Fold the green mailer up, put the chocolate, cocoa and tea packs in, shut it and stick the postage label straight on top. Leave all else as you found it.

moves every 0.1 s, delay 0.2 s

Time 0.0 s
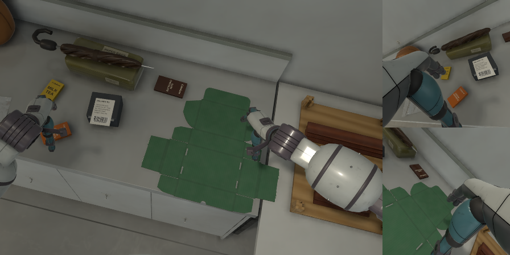C565 R578773373499600500483500599119t521486652i530630654m506630655e666697268 L413764371500600500517500401119t522514652i530370654m506370654e348763269

hold
R500496500e501501499 L500495500
R500486500501500500500e502504497 L500485500501500500500e506497501
R500475501e503508494 L500474500e511492501
R500470500501500500500e503514494 L500470500501500500500e512486500
R502469500501500500500e502521494 L500468500e511480498
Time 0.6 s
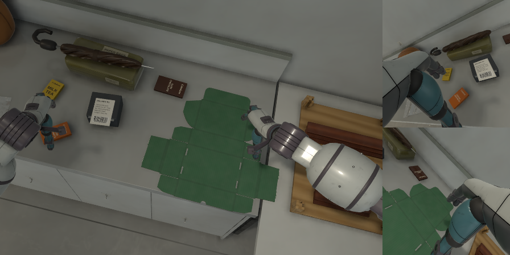C565 R578767373499600501483499599119t521486652i530630654m506630655e667698267 L413758371500600501517501401119t522514652i530370654m506370654e351762270

R502474499e500529495 L501474499500500501500e510481496
R500478500500500500500e497532499 L501478500e510481494
R500485499e494530500 L500483500e510483492
R500490500499500499500e492523500 L500491500499500500500e511486490
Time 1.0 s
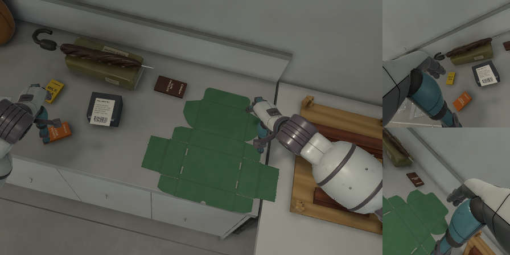C565 R579755373498600502483497599119t521486652i530630654m506630655e667707265 L413746371499600502517502402119t522514652i530370654m506370654e355753269

R499501499498500499500e492520501 L499502500498500500500e511494489
R500505500498500499500 L500508500e508502493
R500506500
L500501501
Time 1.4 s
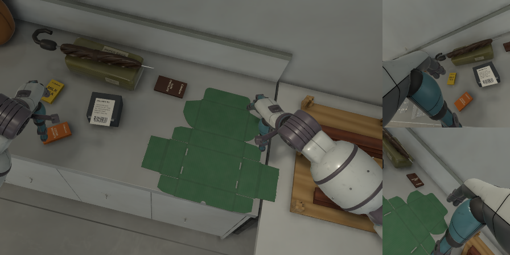C565 R578753373499600500483500599119t521486652i530630654m506630655e664714265 L413745371500600500517500401119t522514652i530370654m506370654e360750265

hold
hold
B501501499
B503505497
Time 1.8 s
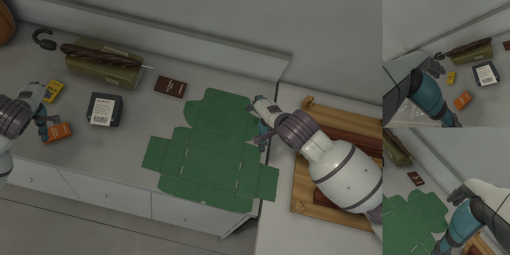C565 R578754373499600500483500599119t521486652i530630654m506630655e664715265 L413745371499600500517500401119t522514652i530370654m506370654e360750265

B506510494
B509516490
R497499501 B512521487
B515525484
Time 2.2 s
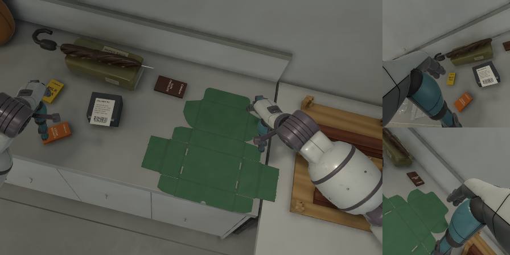C565 R578754373499600500485500599119t521486652i530630654m506630655e661714264 L412745374499600501515501401119t522514652i530370654m506370654e356750269

B517529482
B519532480
B521534479
B522535477
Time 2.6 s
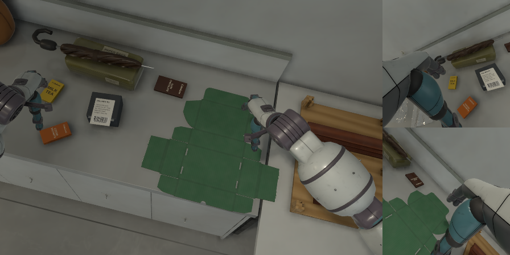C565 R572754374499600500490500600119t521486652i530630654m506630655e650714260 L407745383499600501510501401119t522514652i530370654m506370654e346750282

B522537477
B522537477
B522537477
B521535477
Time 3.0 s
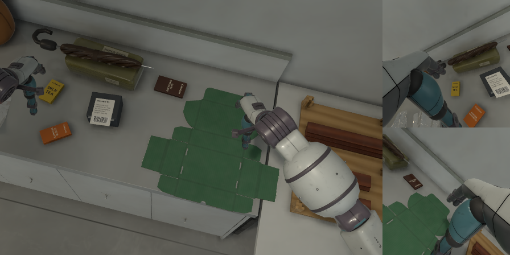C565 R566754376499600500497500600119t521486652i530630654m506630655e636714257 L402745397499600501503501400119t522514652i530370654m506370654e334750299

B520533479
B519530481
B517527483
B514524485
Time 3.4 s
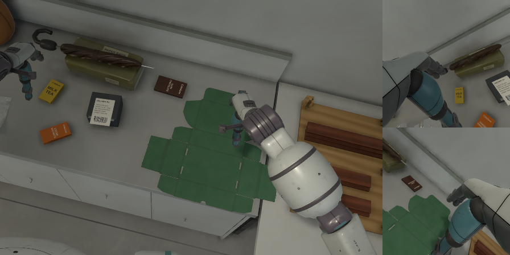C565 R560754378499600500503500600119t521486652i530630654m506630655e623714255 L398745409500600501497501400119t522514652i530370654m506370654e324750316

B511520488
B508514491
B505509494
L502499499500500500500
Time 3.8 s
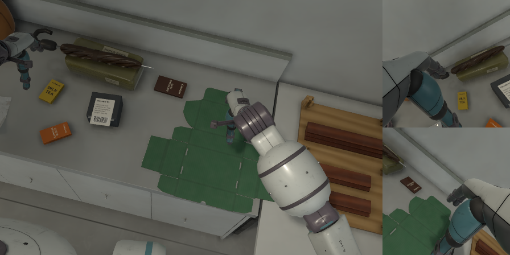C565 R556754379499600500507500600119t521486652i530630654m506630655e615714254 L395745416500600500493500400119t522514652i530370654m506370654e319750326

hold
hold
hold
hold
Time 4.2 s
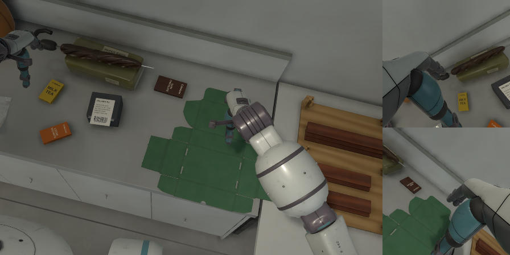C565 R557754379499600500507500600119t521486652i530630654m506630655e614714254 L396745417500600500493500400119t522514652i530370654m506370654e318750327

hold
Re499505501
Re496517502
Re493529503
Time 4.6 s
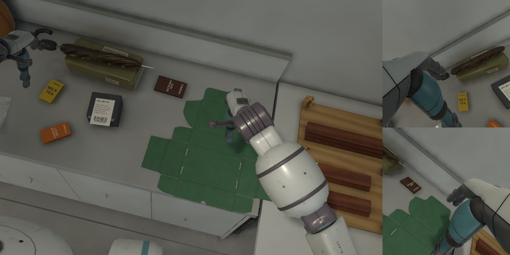C565 R557753379499600500507500600119t521486652i530630654m506630655e614715254 L396745417500600500493500400119t522514652i530370654m506370654e318750327

Re490534504
Re488537506
Re486538507
R500501500e484540509
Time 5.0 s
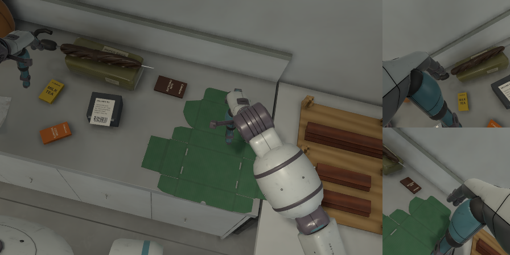C565 R557753379499600501507499600119t521486652i530630654m506630655e610728255 L396745417500600501493501400119t522514652i530370654m506370654e318750327

Re482540510
Re481539512
R500499501e479537513
Re477536514
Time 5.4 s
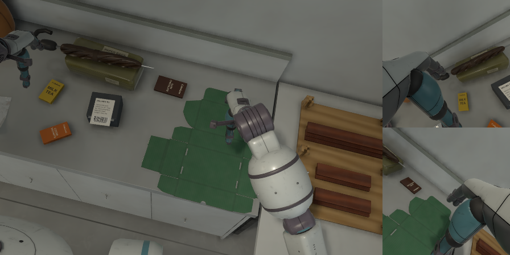C565 R557754379499600500507500600119t521486652i530630654m506630655e603745258 L396745417500600501493501400119t522514652i530370654m506370654e318750327

R500498500e476535514
Re475534515
Re474532517
Re473530518
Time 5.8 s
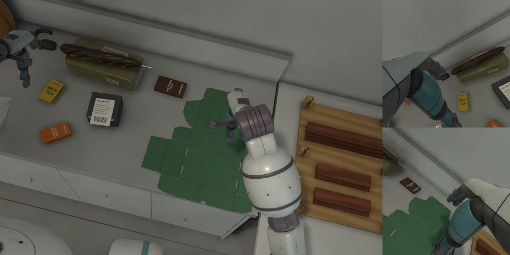C565 R557754378498600500507500600119t521486652i530630654m506630655e592761263 L396745417500600500493500400119t522514652i530370654m506370654e318750327

R500500501e472528518
Re471527519
Re470525520
R500500500e469523520
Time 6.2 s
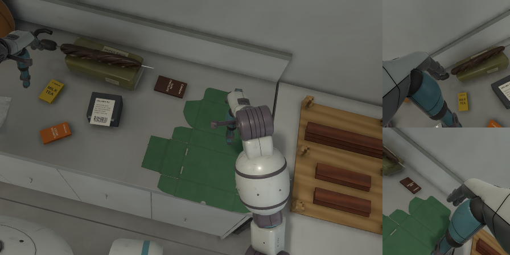C565 R557754379498600501507499600119t521486652i530630654m506630655e580773270 L396745417500600501493501400119t522514652i530370654m506370654e318750327

Re469521520
Re468519521
Re468517521
Re471514519
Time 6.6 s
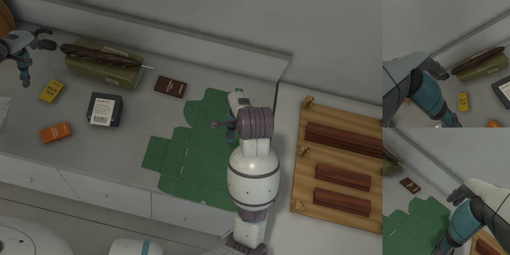C565 R557754379498600500507500600119t521486652i530630654m506630655e566783278 L396745417500600500493500400119t522514652i530370654m506370654e318750327

hold
R500500500
R501499500500501499500
hold
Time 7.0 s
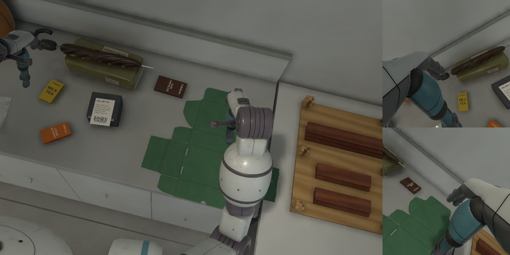C565 R556754379499600500507500600119t521486652i530630654m506630655e558786283 L396745417500600500493500400119t522514652i530370654m506370654e318750327

R500500500500500500500
hold
Li499500500m500504500
Li497500500m500529496
Li494500499m501562475
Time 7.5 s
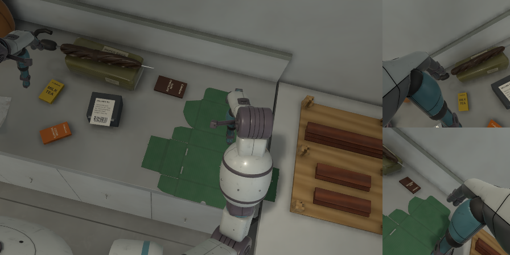C565 R557754379499600500507500600119t521486652i530630654m506630655e558786283 L396745417500600500493500400119t522514652i530370654m506370654e318750327

Li493500499m502564452
Lm502541448
Lm502516468
Lm501504489
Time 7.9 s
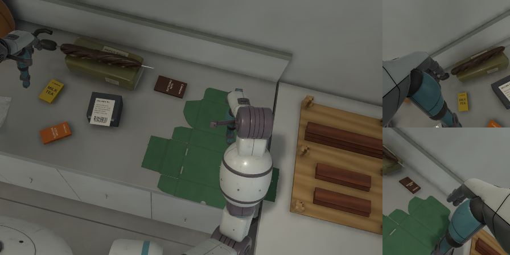C565 R557754379499600500507500600119t521486652i530630654m506630655e558786283 L396745417500600500493500400089t522514652i523371653m507437619e318750327

Lm500502493
hold
hold
hold
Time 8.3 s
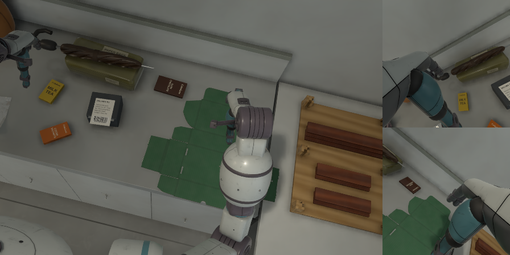C565 R557754379499600500507500600119t521486652i530630654m506630655e558786283 L396745417500600500493500400086t522514652i522371653m508445595e318750327

hold
Ri499500500m500492500
Ri496500500m500468494
Ri493500499m501438471
Ri493500499m502436445
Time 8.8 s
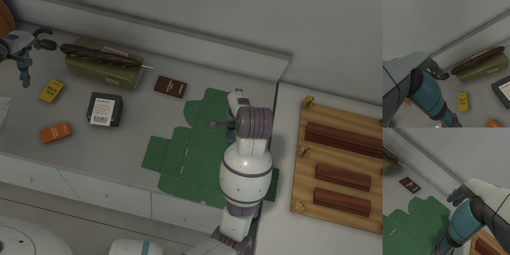C565 R557754379499600500507500600117t521486652i529629654m506618654e558786283 L396745417500600500493500400085t522514652i522371653m508446593e318750327

Rm502461452
hold
Rm501497491
Rm501499493
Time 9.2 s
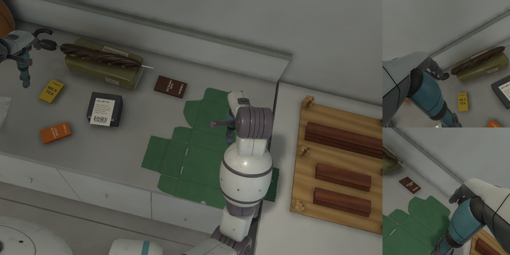C565 R557754379499600500507500600086t521486652i522629653m508556600e558786283 L396745417500600500493500400085t522514652i522371653m508446593e318750327

hold
hold
hold
hold
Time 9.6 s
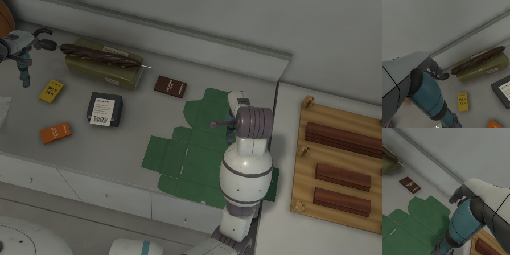C565 R557754379499600500507500600085t521486652i522629653m509555593e558786283 L396745417500600500493500400085t522514652i522371653m508446593e318750327

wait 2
R497512500499492501500t500503501i500490502e511499485 L518509489500501500500t500497501i500510502
R495525499498484502500t500507501i500486502e525494468 L536517478501503500500t500493501i500514502
R495533497498481503500t500510501i500485501e532490461 L545522471501504500500t500490501i500515501
R495531497498481504500t500511500i500494500e530487464 L545519471501503500500t500489500i500512500
R494531498498481505500t500510500i500495500e518492474 L544521472500503500500t500490500i500511500
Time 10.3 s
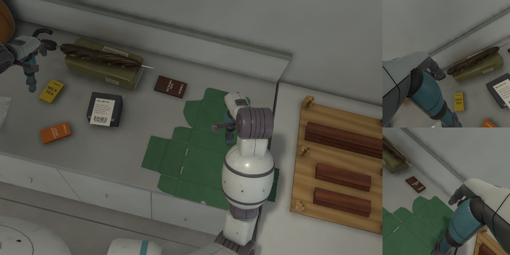C565 R555760378498600498493502600075t522491653i522618655m509555593e567784273 L405750411500600501490501400075t522509653i522382655m508446593e323755327

R493530499498481504500t500501500e505499484 L543521474501504499500t500490500i500511496
R492532499498481504500t500508501i500489501m500500498 L542523474500504499500t500490500i501511490
R492531499498481504500t500503500i500499500m499500500 L543521474500504500500t500490499i502510485
R494531498498481504500t500503500i500498500 L544521473501503500500t500490494i501504491
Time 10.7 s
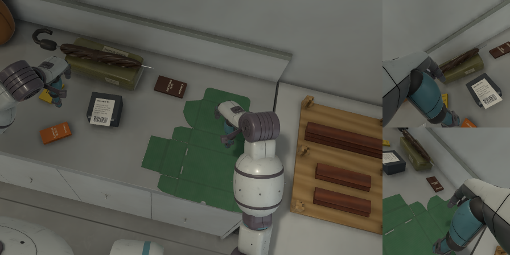C565 R552773377495600493466504594062t522500653i522611655m509555593e572782265 L424759400500600503485503401054t522496653i522398652m508446593e332763327

R495531498498481504500t500501500i500504500m500500501 L544521472501503499500t501488486i501503492
R494531498498481504500e497502502 L543521472501504499500t502489482i501502495
R493530499498482503500i500502500e497502505 L543521473500504500500t501489495i501507495m500500499
R494530500497482503500e498500507 L543521473500503500500t499503503i500501498m501500500
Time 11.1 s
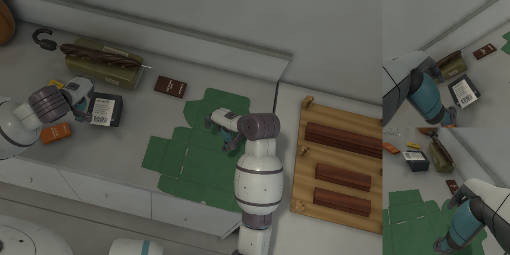C565 R549787376492599489441504580057t522504654i522609655m508555593e571782264 L443767389501600504481504402035t523481644i524406638m508446593e343771327

R496531500497481503500e499499509 L543521474501503499500t500501497
R498531500498481503500 L543520473501504499500t501501492
R498532499498482503500 L543522472501504500500t501498492e529514496
R498530501498482503500 L543520473501504499500e530512497
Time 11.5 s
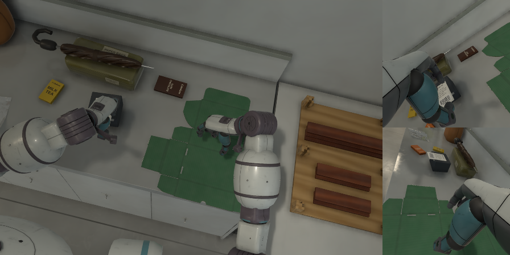C565 R547800376492598483421504561057t522505654i522610655m509555593e571782268 L462776379502600505476505403030t523478639i524408635m509446593e356778327

R498530501497481503500e505491515 L543520474501503499500e530513495
R499533501497481503500e511487515 L542522473500503499500e532514492
R501528501498483503500e507489516 L543520473501504499500e532512492
R501518500499489502500 L543521473501504500500e532512491
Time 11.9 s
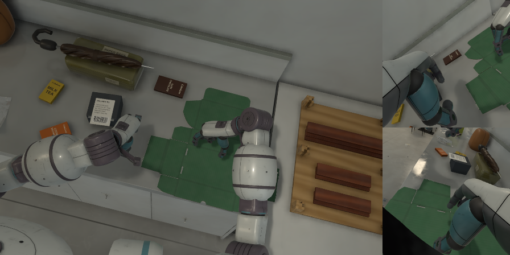C565 R546814375493597477407502536057t522505654i522610655m509555593e572779274 L480786368502600506471507404029t524476633i524408635m509446593e370784325

R500506500 L542521473501503499500e532511491
L542520472501503499500e531509490
L542521472501504499500e532509489
L543520473501504499500e532508489
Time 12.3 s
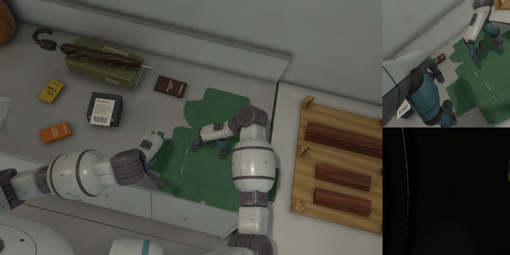C565 R546820375494597475403500524057t522505654i522610655m509555593e572778277 L499794357503600507467508406029t524476633i524408635m509446593e384788322

L543522473501503499500e532508488
L543521473501503499500e532506487
L542522473501504499500e531505486
L539527476501504499500e526505486
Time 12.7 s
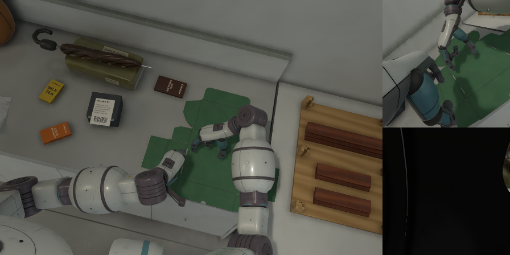C565 R546820375494597475403500524057t522505654i522610655m509555593e572778277 L518803346503600509462509408029t524476633i524408635m509446593e399791317

L533534479500504499500e519506485
L522543485500503499500e507508486
L511546492501503499500e496508489
L504532497e493505493
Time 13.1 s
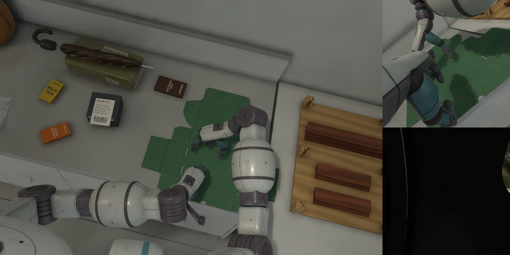C565 R546820375494597475403500524057t522505654i522610655m509555593e572778277 L534816337504600509457510410029t524476633i524408635m509446593e408793312

L500512500
hold
hold
hold
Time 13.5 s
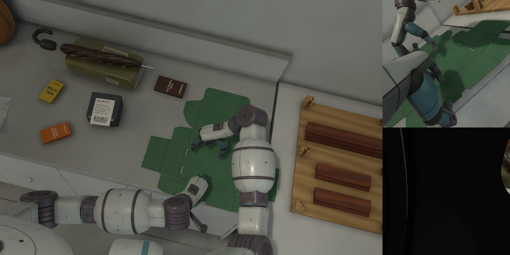C565 R546819375494597475403500524057t522505654i522610655m509555593e572778277 L536827336504599510455511411029t524476633i524408635m509446593e407794310

hold
hold
L500500501
hold
hold
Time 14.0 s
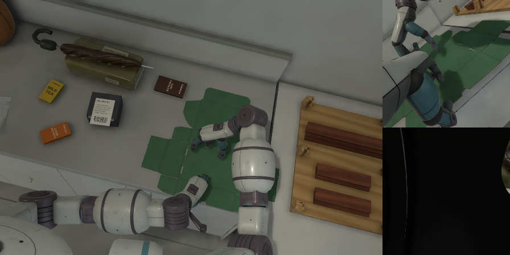C565 R546820375494597475403500524057t522505654i522610655m509555593e572778277 L536827336505599510455511411029t524476633i524408635m509446593e407795310

hold
R500513500 L501507499
R499525499 L502514498500500499500
R499532499 L502519497
R500527500500499500500 L502516498
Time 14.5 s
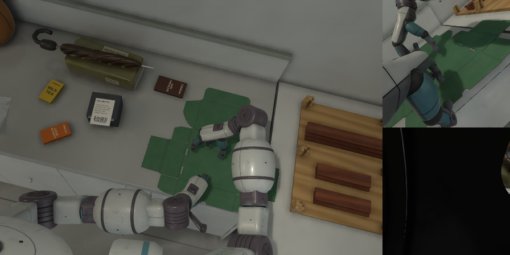C565 R546823375494597475403500524057t522505654i522610655m509555593e571779277 L536829335505599510455511411029t524476633i524408635m509446593e406795309

R499517500 L501510499
R499514498t498500500
Rt498504500i500496500m500500499
Rt498508500i500493500m500499496
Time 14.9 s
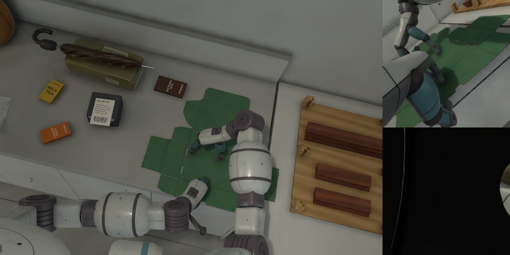C565 R546829375494597476403500523058t523504654i522610655m509555593e570779277 L537833335506599511455512411030t524476633i524407635m509446593e406796307

Rt498507500i500495500 L501504503
R501515498i499497500m500500496 L503503509
Rt498506500m500500496 L504502514e503496509
R500515497t499505500i500498500 L504499513
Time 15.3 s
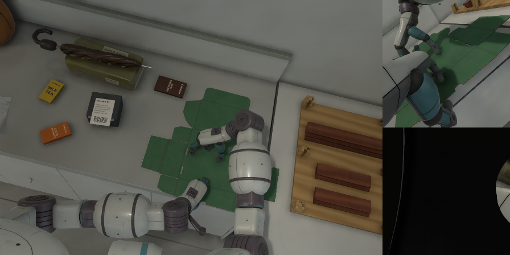C565 R546829375494597476403500523058t523503653i522609654m509554589e570779277 L537833335506599511456512411029t524476633i525407634m509446593e406796307

R500515496t499504500i500498501m500500499 L502497509i499498502
R500515496i500499501m500500501 L502492507i500497502
Rt499503501m500500502 L502489506
Rm500500503 L502489506t499498499i500499500
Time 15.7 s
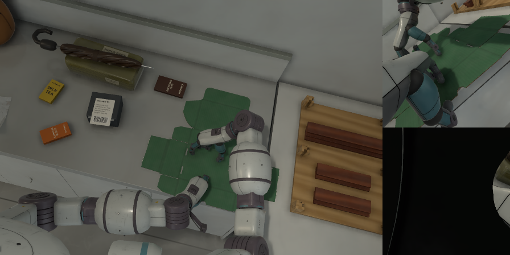C565 R546829375494597476403500523058t522504653i521610654m509554586e570780276 L537833337506599510455512411030t525478634i524408635m509446593e407795309

L502492506
R499516497m500500502 L502493507t499497498
L503492507t498497498
Ri501500500m500500501 L503490508t498496498e503493512
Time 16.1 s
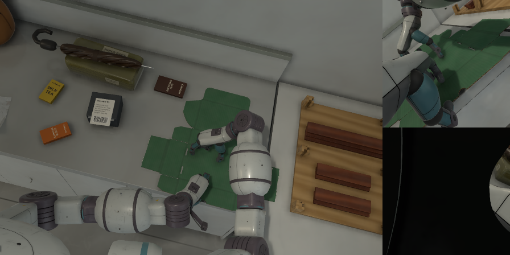C565 R546829375494597476403500523057t522504653i521610654m509554589e570780276 L537829338506599510455512411031t525478634i524407636m509446593e407794310

Ri501499500 L503489510e503489519
L504487512t498495497e503484525
L505485515e504480529
Ri501500501 L506484519e505476533
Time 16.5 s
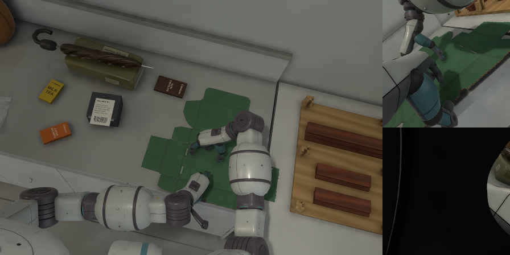C565 R546829375494597476403500524058t522504653i521610654m509554590e570780276 L538826339506599510455512411032t525478635i524407636m509446593e408791316

L506486521t498495497e505474533
L506489524t498495497e505474531
R500516497t500502500 L507493526e505480523
Rt500504500i501498500 L507496527e504488514
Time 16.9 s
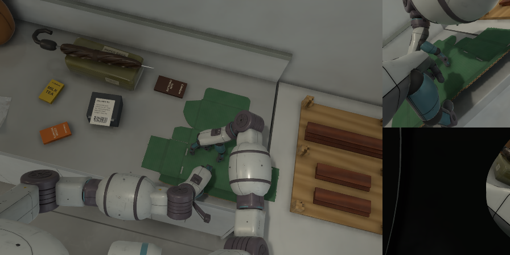C565 R546829375494597477403500524058t522504653i521610654m509554590e570780276 L539818344506599510455512411029t524476632i524407636m509446593e410781329

Rt499505500i500497500m500500498 L507498527t499499500e504491510
Ri500498500m500500497 L507501526t499500501e503485515
Rt499504500 L507504526e503480519
Ri501499501m500500499 L507508523t499501501e503485514
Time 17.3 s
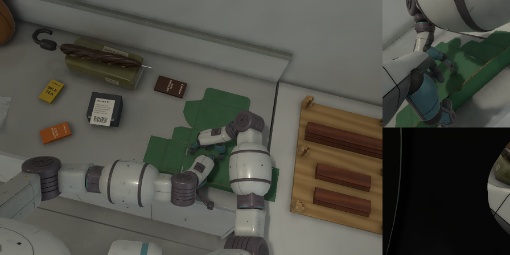C565 R546829375494597476403500524058t522504653i521610654m509554589e570780276 L541817354505599510455511411027t524473631i524407636m509446593e411775335

Rm500500501 L506511520t500501502i500502500e502494506
Rt499503501 L505511515504500498500i500501500e498500501
Rm500500502 L504511514507500496500t501497500i500502499m499500499
Ri500499500 L503512511510500495500t501497500i500501499m500500497
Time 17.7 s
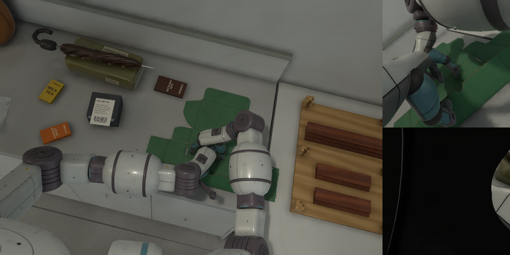C565 R546829375494597476403499523057t522505653i521611655m509554588e570779277 L543819362506599511456513411026t524474632i525410635m509446593e412772338

Rm500500502 L502513510511500495500t501495500i501504499m500500496
Rt499503500i500498500m500500501 L502510507509500496500t501494500i501504499m500500496
Rm500500499 L502508505505500498500m500500496
L501500501501500500500t501494501i500502499m500500497
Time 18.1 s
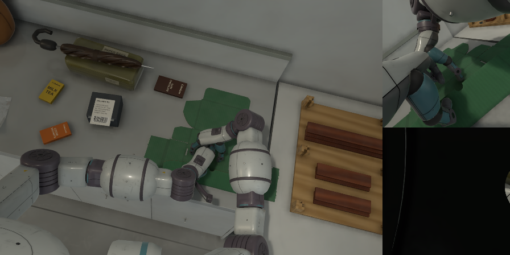C565 R546829375494597475403500523058t522504653i520610654m508554590e570780277 L544822365514596526457529414022t524472631i525413634m509446590e409775336

Ri501499500m500500499 L500491496498500502500t500501503i499497501m500500505e500496504
Rt500503500 L498486489495500503500e501494506
R501514496499500500500m500500501 L496485482493500504500t500503501i499496501
R505503495502502499500i500499501 L491496470495498503500t500506501i499495501
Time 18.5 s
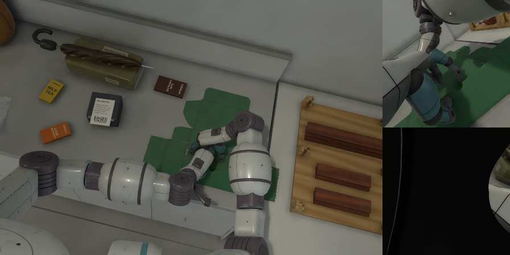C565 R546829375494597476403500523058t522504653i521610654m509554589e570780276 L543819363513596526457529414021t524471633i525414634m509446590e409774337

R511493494505504498500i500499501 L485509463497495502500t500506500i499495500e497516484
R522490491507505497500m500500501 L472517472499493501500t500506500e485516485
R530492488508504497500t500499500i501500500m500500503 L461517489500492501500t500501500e472511491
R533499485508504497500i500501500 L453520502499492501500t500499500e464509494
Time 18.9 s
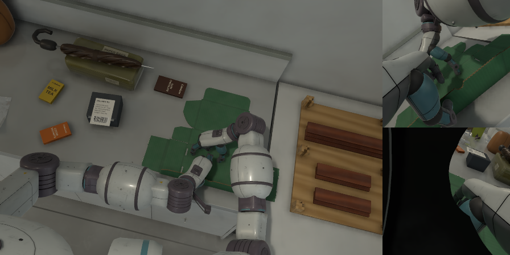C565 R549828374495598481404500527055t521506653i521610655m508554590e574779270 L538819350510598520461522411030t524477634i524408635m509446593e406779332

R531505486508505498500 L452520509498492501500e461507495
R525513490508505497500 L452518514499493501500t500498499e460505496
R516523492507504497500 L456518513499493501500e463503496
R507520494505502498500 L472514506
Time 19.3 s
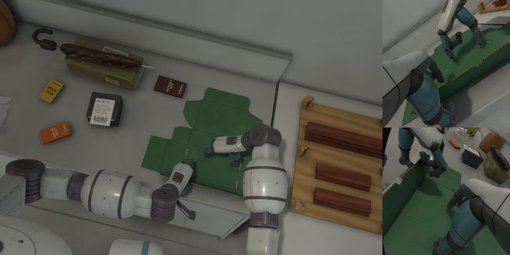C565 R563827370498600494406500534056t521505653i521611655m508554592e578778257 L519826351507598520471522407030t524477634i524407635m509446593e390782330

hold
L501503500
Ri501497500
L502502502500501501500t500499500i500502500
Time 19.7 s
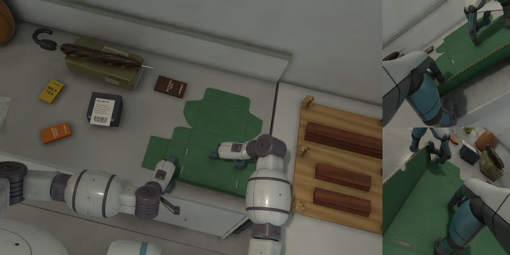C565 R566830368500600501407499536056t520507653i521613654m508554593e578779253 L509830353506598520476521405029t524476633i524407635m509446593e384782329

Rt501497501 L499500507500507501500t500496500i500505500
Ri501495501 L497498512500514501500
L499497515500518500500t500495500i500505500
Rt502496500i501494501 L503497516500519500500t500499500i500501500e481477522
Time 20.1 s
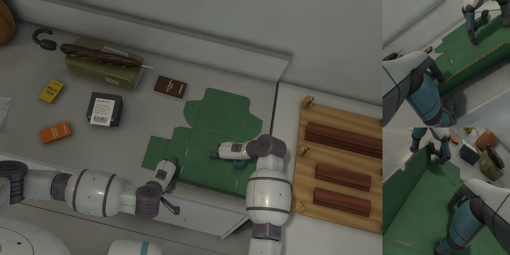C565 R566830368500600501407500536056t521507653i521613654m508554593e578778254 L508830354506598520469521407026t524474633i525410635m509446593e380780332

L507496515499519500500t501494499i501506498m500500497e485475523
R502514499t502496500i501494501 L509496514499518500500t500499500i500502500m500500501e488475521
L510496513499518499500t500502501i500504501m500500501e491476519
L512496512499519499500i500503501
